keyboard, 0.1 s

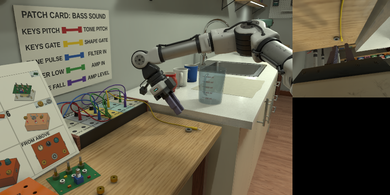R 116 301 809, 59 77 -24, 38 -1 92, 23. Base. Camera 342, 0 30 95, 100 0 0

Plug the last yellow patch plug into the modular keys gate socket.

> d2 f6 l1
